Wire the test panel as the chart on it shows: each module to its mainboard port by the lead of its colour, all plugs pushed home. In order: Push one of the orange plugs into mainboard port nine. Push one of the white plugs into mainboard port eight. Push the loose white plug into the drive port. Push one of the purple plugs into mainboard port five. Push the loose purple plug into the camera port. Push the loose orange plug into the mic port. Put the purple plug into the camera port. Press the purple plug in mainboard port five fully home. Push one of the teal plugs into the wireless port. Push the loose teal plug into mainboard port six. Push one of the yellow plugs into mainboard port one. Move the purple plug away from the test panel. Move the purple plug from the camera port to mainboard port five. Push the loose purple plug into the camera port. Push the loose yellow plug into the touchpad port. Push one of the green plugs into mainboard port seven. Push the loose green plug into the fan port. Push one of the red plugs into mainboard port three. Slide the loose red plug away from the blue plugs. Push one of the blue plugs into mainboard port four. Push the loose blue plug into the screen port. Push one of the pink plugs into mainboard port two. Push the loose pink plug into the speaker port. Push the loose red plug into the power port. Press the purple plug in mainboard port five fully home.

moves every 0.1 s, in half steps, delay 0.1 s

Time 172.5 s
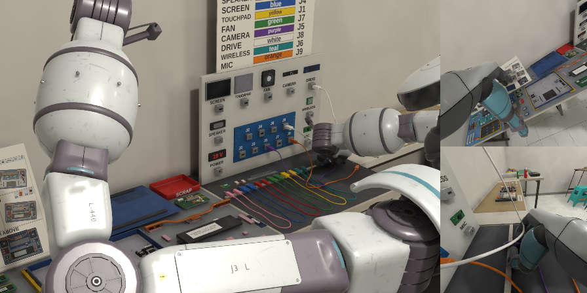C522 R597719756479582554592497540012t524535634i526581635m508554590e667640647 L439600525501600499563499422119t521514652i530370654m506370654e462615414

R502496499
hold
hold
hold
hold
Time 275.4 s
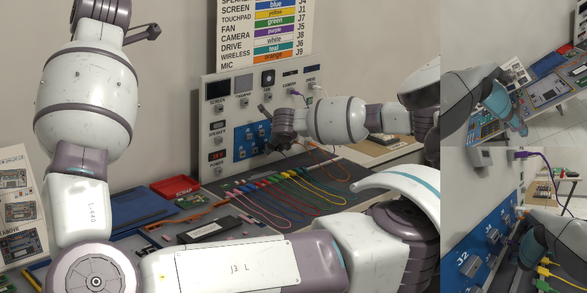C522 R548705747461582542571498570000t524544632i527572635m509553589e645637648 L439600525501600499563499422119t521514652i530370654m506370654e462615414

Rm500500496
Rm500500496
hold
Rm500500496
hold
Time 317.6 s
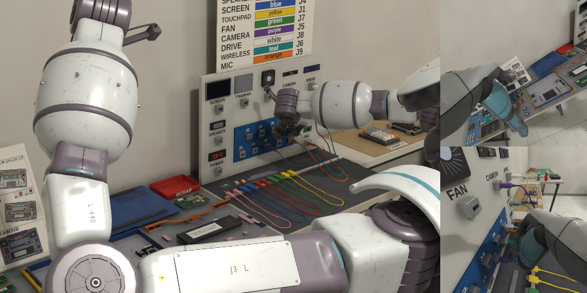C522 R555691748467583545581500559000t524545633i527572635m509555578e648631648 L439600525501600499563499422119t521514652i530370654m506370654e462615414

hold
hold
R495496503502502499500
R490494506502504499500
R488496507
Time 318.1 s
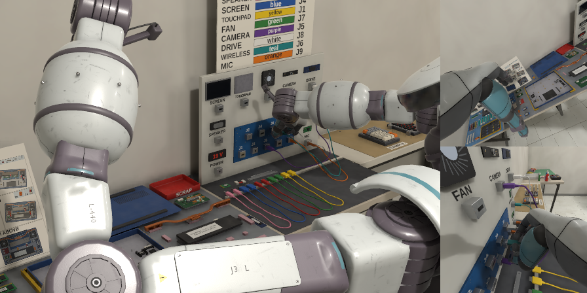C522 R554690749467582546581499559000t524545633i527572635m509555578e646631648 L440600525501600499563499422119t521514652i530370654m506370654e462615414

R492500507
R497500507
hold
R500502504
hold
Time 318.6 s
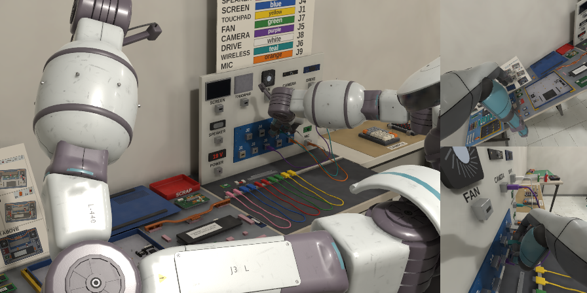C522 R552689750468582547582499558000t523545633i527572635m509555578e643631648 L440600524501600499563499422119t521514652i530370654m506370654e462615414

R499504503
R499504503
R500504504
R500504504
R500504504
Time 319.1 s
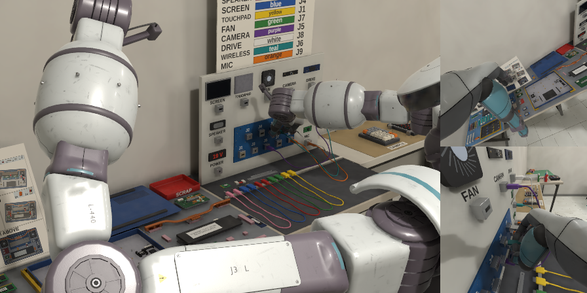C522 R552690751467582547582499558000t523545633i527572635m509555578e643632648 L440600524501600499563499422119t521514652i530370654m506370654e462615414

R500504504
hold
R498500504
R495500503
R492500502
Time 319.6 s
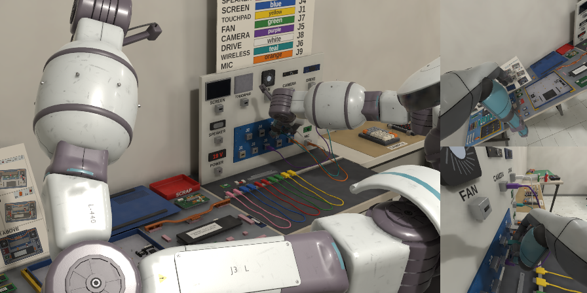C522 R553690751468582547582499558000t523545633i527572635m509555578e643632648 L440600524501600499563499422119t521514652i530370654m506370654e462615414

R493500504
R492500507
R492500507500500500500
R494502506
hold
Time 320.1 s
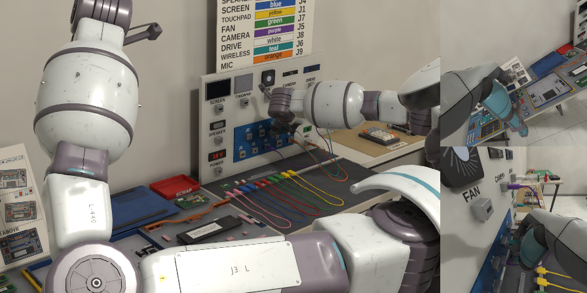C522 R552690751468582547582499557000t522546632i527573635m509555578e642632648 L440600524501600499563499422119t521514652i530370654m506370654e462615414

hold
Rt505511495
hold
hold
hold
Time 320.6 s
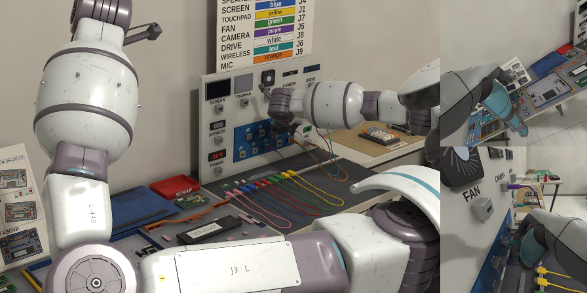C522 R552690751468582547582499557000t522546632i527573635m509555578e642632648 L440600524501600499563499422119t521514652i530370654m506370654e462615414

R498500501
R502500499
R503500498
R504500495
R504498495
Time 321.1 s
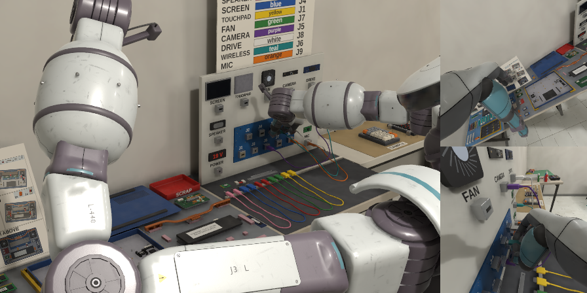C522 R552690751468582547582499558000t523545632i527573635m509555578e643632648 L439600525501600499563499423119t521514652i530370654m506370654e462615414

hold
hold
hold
R497500502498496497500
R494500501497492495500
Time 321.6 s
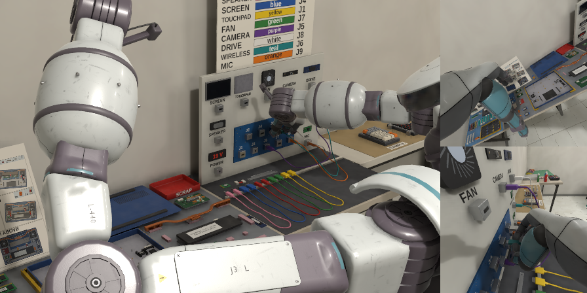C522 R553690751468582547582499558000t523545632i527573635m509555578e643632648 L439600525501600499563499422119t521514652i530370654m506370654e462615414

R494500501498492497500
R497500502
R499500503
hold
R499502503
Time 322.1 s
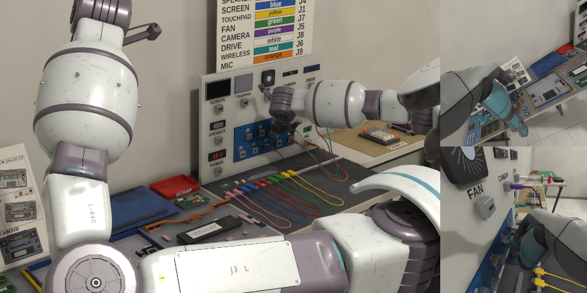C522 R552690751468583544579498561000t523545632i527573635m509555578e643631648 L440600524501600499563499422119t521514652i530370654m506370654e462615414

Rt504511496
R500504504
Re497494499
R500504504
hold
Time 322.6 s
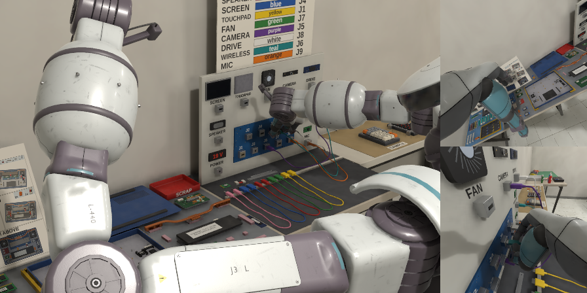C522 R552690751467583545579498561000t523545632i527572635m509555578e643631648 L440600524501600499563499422119t521514652i530370654m506370654e462615414

R499504503
R499504503
R499504503
R500504504
R500506504
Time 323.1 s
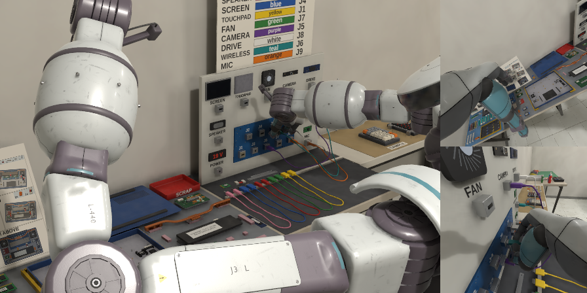C522 R552691751467583545579498561000t523545632i527572635m509555578e643631648 L439600524501600499563499422119t521514652i530370654m506370654e462615414

R500504504
R500502504
R499500503
R497498502
R494498501
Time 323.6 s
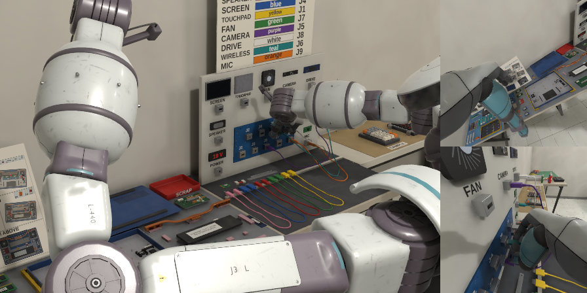C522 R552691751467583545579498561000t523545633i527572635m509555578e643631648 L439600524501600499563499422119t521514652i530370654m506370654e462615414

R495498503
R496500505
hold
hold
R495502503500502500500t506514494i503487493
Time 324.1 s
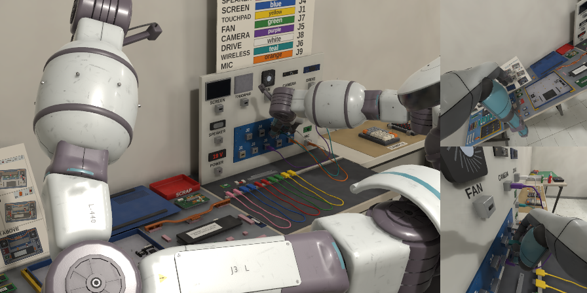C522 R552690752468583545579498561000t523545632i527572635m509555578e643631648 L440600524501600499563499422119t521514652i530370654m506370654e462615414

R498502504t506518491i503483490
R496502505499498498500i503482489
R494502506500494500500t506518491i500481488
R492502507501494509500
R494506509499498514500
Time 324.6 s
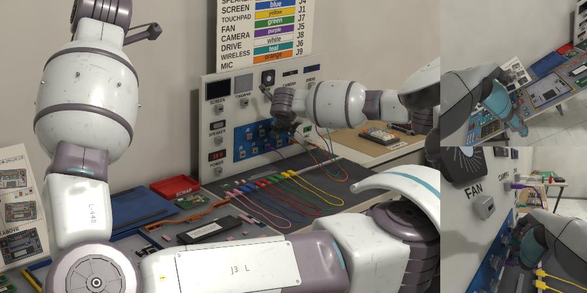C522 R552691752465582544578499563000t522546632i529572635m509555578e644632648 L440600524501600499563499422119t521514652i530370654m506370654e462615414

R492506507499508510500
R489506505498516501500
R488502507498514485500
R489498509497504472500
R492500510498492478500e467486496
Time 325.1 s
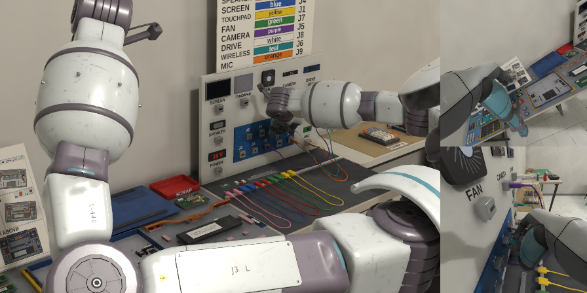C522 R551690752473585546582495557000t522546632i528572635m509555578e637632647 L440600524501600499563499422119t521514652i530370654m506370654e462615414

R494502513499484491500t505518491i503482490
R494504513499492505500
R491506512499504514500
hold
hold
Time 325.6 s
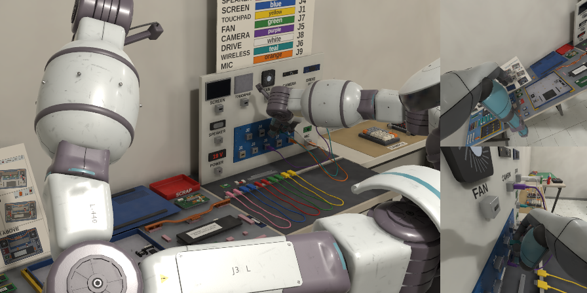C522 R551690753469584545580498560000t521546632i527572635m509555578e639631648 L440600524500600500563499422119t521514652i530370654m506370654e462615414

R492506510500500500500
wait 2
R491506508
R490506506
hold
R490506506
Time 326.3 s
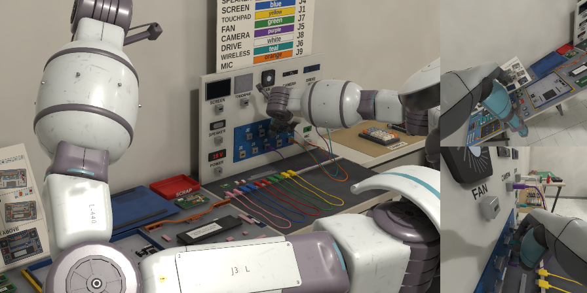C522 R551690753469583546580498560000t521546632i527572635m509555578e639631648 L440600524501600499563499422119t521514652i530370654m506370654e462615414

hold
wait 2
R489506505499504498500
R486506504499508498500
R483506503500508500500
R483508503500506500500
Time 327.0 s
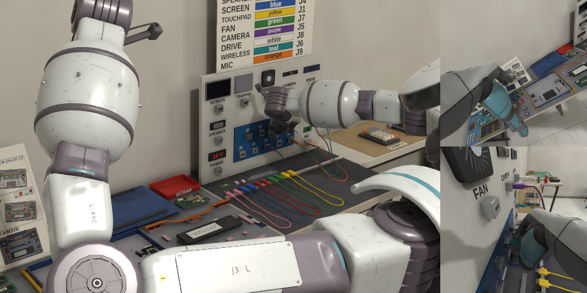C522 R551690753471583547583498556000t521546632i527573635m509555578e636632647 L440600524500600499563499422119t521514652i530370654m506370654e462615415

R486506504499504498500
hold
hold
hold
R495504503t504514494i503486493
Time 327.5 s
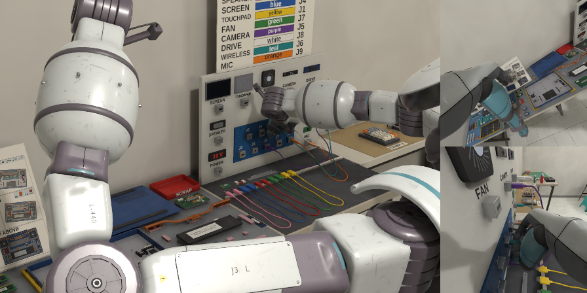C522 R550690753472583548584497553000t521546632i527573635m509555578e635632647 L440600524500600499563499422119t521514652i530370654m506370654e462615414

R499500503t501505498i501495498
R501500502t499500500i499500500
R502500499t500499500i499500500
R506500494i500501500
R512496486i500499499
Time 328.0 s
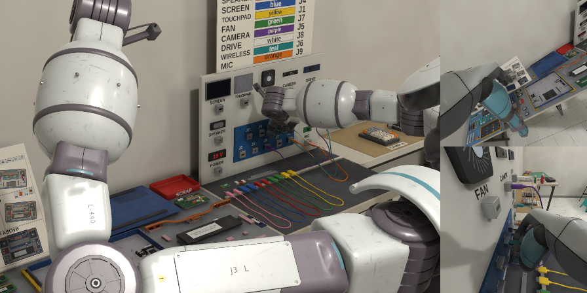C522 R551690752472583548584497554000t521544632i527574636m509555578e637632647 L439600524501600499563499423119t521514652i530370654m506370654e462615414

R521486473t500499499i500501499e538486505
R529478466498498501500t500495500i500504499m500500501e553480506
R532480464499486503500t501494500i499505500m500499507e580484505
R534490463498472501500t502496501m500498509e602490502
R538492458498464501500t502498501m500498509e611490498
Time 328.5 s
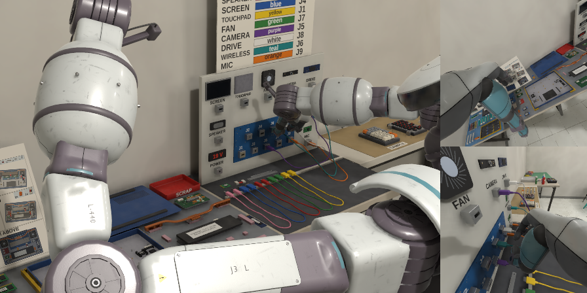C522 R558686744469583546580497560007t522539632i526578635m509554583e649628648 L439600524501600499563499422119t521514652i530370654m506370654e462615414

R543488451498464501500t502502501i500499500m500500509e620488490
R549488442498464501500t501506500i500495500e623492484
R550488437499462503500t501505500e622492477
R554490430499462503500i500495500e626494468
R557498424498462501500t500502500i500495500e620498462
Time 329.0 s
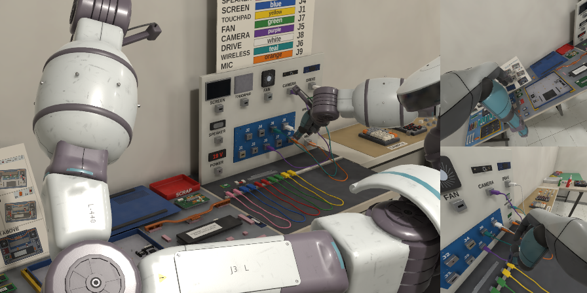C522 R569683729455583533556498583000t524543633i527575635m509554593e681626646 L439600524501600499563499422119t521514652i530370654m506370654e462615414

R552510419498464501500i501495500e611504459
R546528418498464504500t500503500i501495500e604508456
R534554425498462504500t500503500i501495500e587510459
R522574440498464501500t500504500i500496500
R504588465498478501500t500504500i500497500
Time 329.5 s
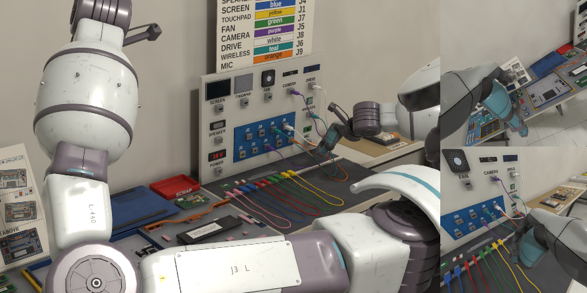C522 R581693706446583514523499597000t524547633i528566635m509554593e711628634 L440600524501600500563499422119t521514652i530370654m506370654e462615414

R490596492498492501500t500499500i499504500
R474588523t500494500i499508500
R465572547t500490501i499511500e446520526
R463548562t500489501i499511500e439512527
R462526568t500489500i499511500e438510526
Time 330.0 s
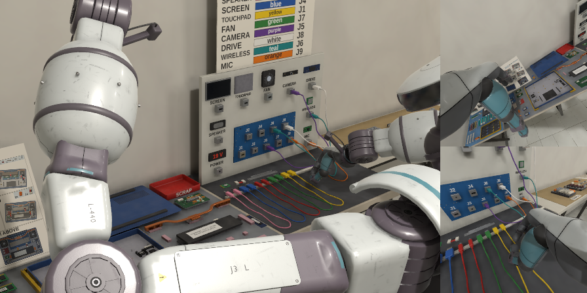C522 R576713711445583511519500598003t524541634i527576635m509554593e704634637 L439600525501600499563499422119t521514652i530370654m506370654e462615414

R465512566e445506522
R467504562
R472498554
R478496544
R488494526
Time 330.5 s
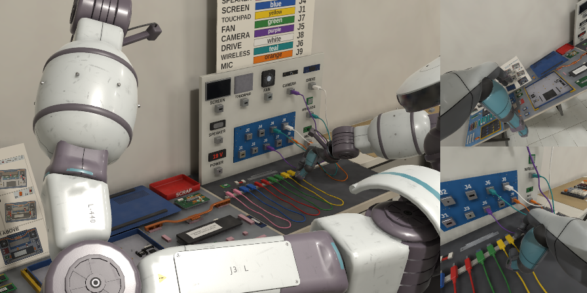C522 R566716729445583511519500598017t524532634i526585636m509554593e687636643 L439600525501600499563499422119t521514652i530370654m506370654e462615415

hold
hold
hold
hold
R495510508t500498500i499501500
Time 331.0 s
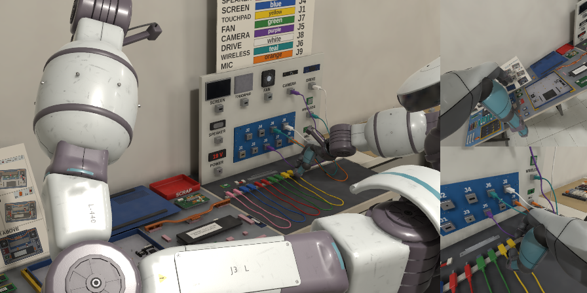C522 R566715730445583511519499598017t524532634i526585636m509554593e686636643 L440600524501600499563499422119t521514652i530370654m506370654e462615414

R489520513501500502500i499502500
R491520512
R498514508
R507508508
R513506511e502494499
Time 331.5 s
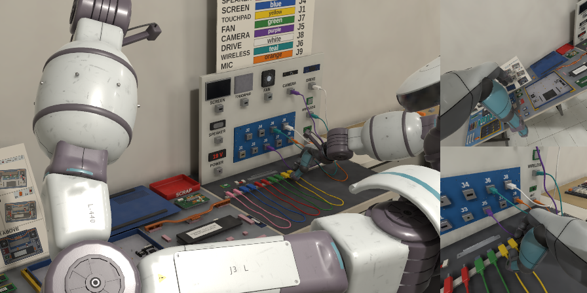C522 R564719732444582512519499598020t524530633i525586636m509554593e684639644 L439600525501600499563499422119t521514652i530370654m506370654e462615414

R522504517500502500500
R528502518500504500500
R533504520
R535504523500504500500i500501500
R538504524500506500500
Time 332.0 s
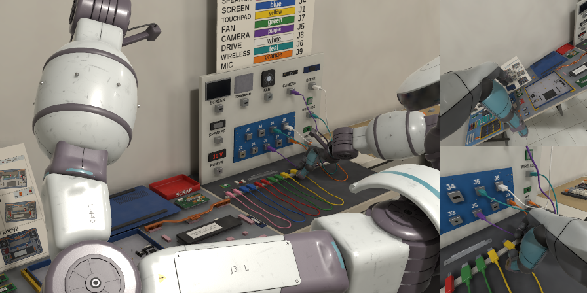C522 R571719738444582513521499598019t524530634i526586635m509554593e686638643 L439600524501600499563499423119t521514652i530370654m506370654e462615414

R539504521500506500500
R531502516498506501500i499502500
R520500509498506501500e506492499
R507498500500506500500m499501499
R495492489500506500500t500502500i499499500
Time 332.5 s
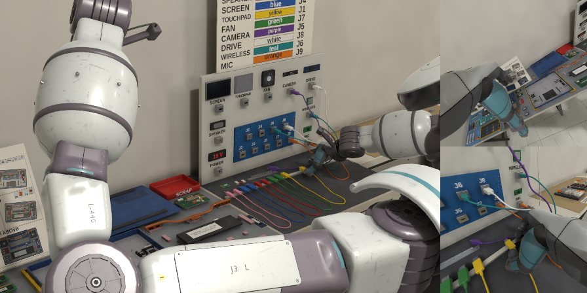C522 R577719741445582515525499597020t524530634i525587635m509554593e688638643 L439600524501600499563499423119t521514652i530370654m506370654e462615414

R481486472498512501500t500501499i500499500
R469482460500516500500t500503499i500497499m500500499
R456488450499518498500t500502500i500498500m500500501e476500507
R443494445500518500500t500499500i500499500e464502510
R441498454500514500500t500502499i500497499m500499499e458504512
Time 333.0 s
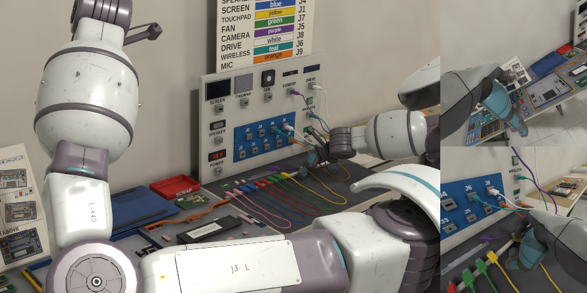C522 R570716732447582522538499593017t524533633i525585635m508555593e687638643 L440600525501600499563499422119t521514652i530370654m506370654e462615414

R453502465499510498500t500501500i500498500m501500500
R472502482499506498500
Rt501504499i501496499m500500497
R499500498t500499500i500500501m500500501
Rt500502500i500498500m500500499
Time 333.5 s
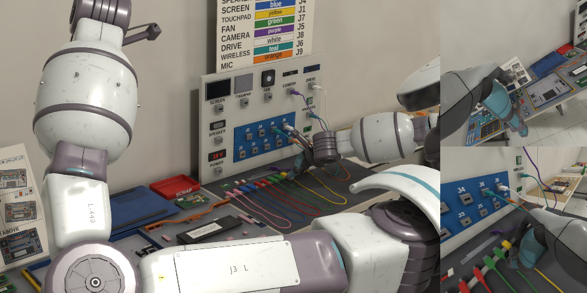C522 R562716726449582526544499590012t524535632i526581634m509554591e679639645 L439600525501600499563499422119t521514652i530370654m506370654e462615414

Rt500498501i500502501m500500502
hold
hold
R495502503500492500500t500497500i499503500
R490502503500482500500
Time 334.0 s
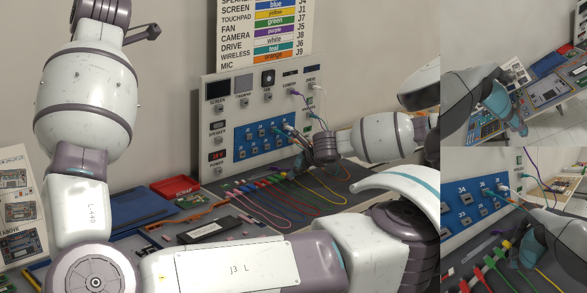C522 R562716725449582525543499590015t524534633i526583635m509554593e679639645 L439600525501600499563499422119t521514652i530370654m506370654e462615414

R489504505501478502500
R490504506499478503500t500498500i500501500
R489510509498476501500i500501500
R491514512500476500500i500501500e498496501
R501512513e500496500
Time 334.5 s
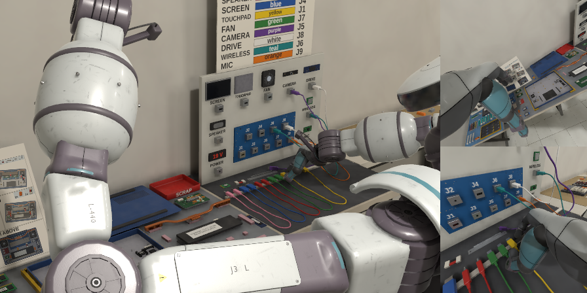C522 R559718727445582514523500597020t524530633i525586635m509554593e681639645 L439600524501600499563499422119t521514652i530370654m506370654e462615414

R512504512501500502500e506500499
R523502512501514502500t500501500i500499500e508504498
R531502512500524500500i500498500e502506499
R537502510500530500500i500499500e502504499
R536502509500536500500t500504499i500497499m500500498
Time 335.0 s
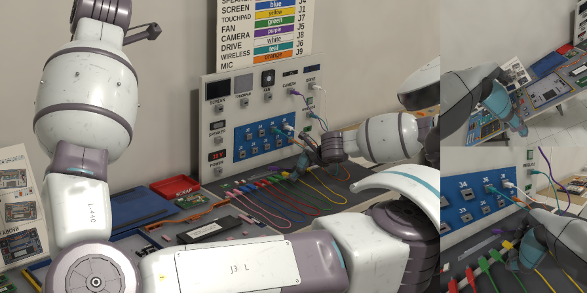C522 R564719730446582519532499595019t524531633i525585635m509554593e681639644 L439600524501600499563499422119t521514652i530370654m506370654e462615414

R519500500499538498500t501506498i501495498m500499496
R497500488499536498500t500506499
R484498486500534500500t500506499i501495499m500500496
R481496493500532500500t500505499i501495499m500500496e450502510
R487496498501520497500t500497502i500502502m500501504e460498508
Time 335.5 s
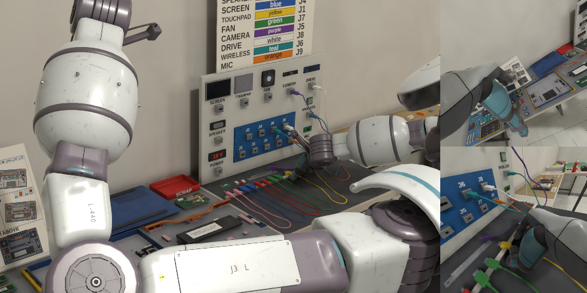C522 R567719730454582535561500579008t525538631i527579633m509554588e676642645 L439600525501600499563499422119t521514652i530370654m506370654e462615414

Rt499496502i499503502
hold
Rt499497501m500500502
Rt500498501
Rt500498501
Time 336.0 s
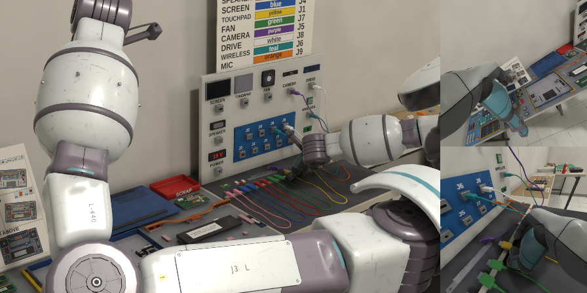C522 R566719730457582538565499576012t524535633i526581635m509554593e671641646 L440600524501600499563499422119t521514652i530370654m506370654e462615414

Rt500497501i500501500
R495502503500492500500
R490502503500480500500i500501500
R489502505500472500500
R487500506501470502500i500502500
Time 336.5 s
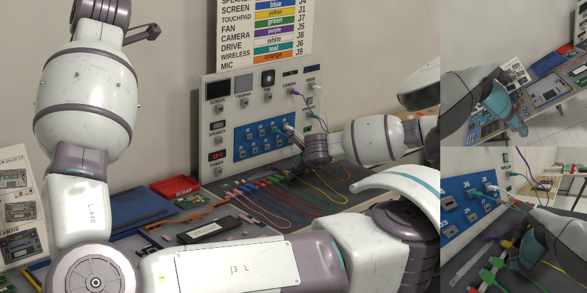C522 R564719730453582532555499583015t524533634i526582635m509554593e674641646 L439600525501600499563499422119t521514652i530370654m506370654e462615414

R486500508501468502500
R486500516500468500500t500501499i500499500e513488499
R490500515498486501500i500499500e500492500
R499500505499510503500t500503499i500497500m500500498e489502502
R504500500501524502500t500502500i500499500m500501500
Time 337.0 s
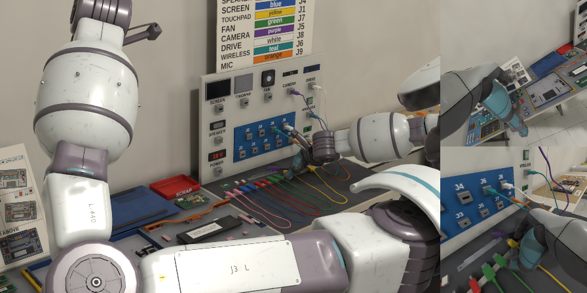C522 R561719733448582523540500592014t524533633i526582635m509554593e676640645 L439600525501600499563499422119t521514652i530370654m506370654e462615414

R507500500500526500500i500499500m499500500
R504500500500526500500t500503499i500497499m500500498
R502502496500526500500t501505498i501495498m500499496
R501502495499526498500t500500501i500499500m500500501
R500502496501526497500t500502501i500497501m500500503
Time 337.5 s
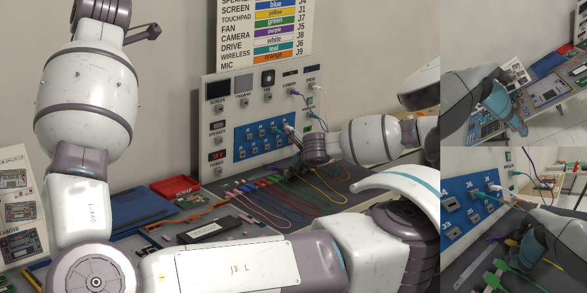C522 R562719733454582535561500579007t524538632i526577634m508554589e671642646 L439600525501600499563499422119t521514652i530370654m506370654e462615414

R497502495501518497500t500502501e472500503
R498502497500508500500t500503500i500496501
Rt500503500i501495500
Rt500499500i500499500
Rt500501499i500499499m500500499
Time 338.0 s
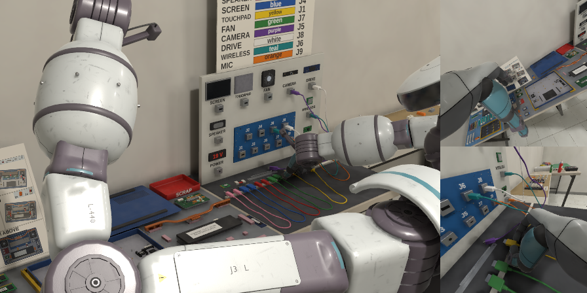C522 R563719732459582540569500572005t525539633i527575636m508554593e666643647 L440600524501600499563499422119t521514652i530370654m506370654e462615414

Rt500504498i500497498m500500496
Rt500506498i501495497
Rt500505499m500500496
Rt500503500i500497499m500500496
R500498500t500502500m500500496
R500496500m500500496
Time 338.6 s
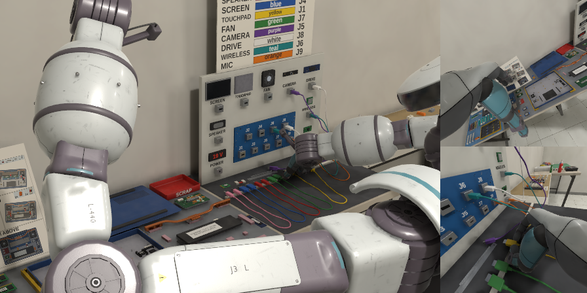C522 R563719732459582540569499572003t524541633i527574635m509554587e666643647 L439600524501600499563499422119t521514652i530370654m506370654e462615414

R509496495499506498500m500500496
R522496487497514499500m500501497
R520500490498512501500
R507504500
R499506505t500501499i500499499
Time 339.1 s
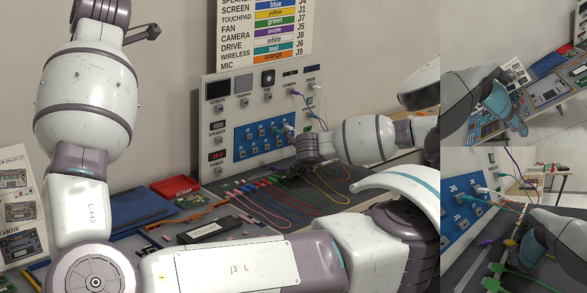C522 R566719730461582542574500567004t524541633i527574635m509555582e667643646 L439600524501600499563499422119t521514652i530370654m506370654e462615414

Rt500499500i500501500m500499501
hold
R500498500500502500500t500499500i500501500
R498502501497506502500t500499500i500501500
R492504502495512503500
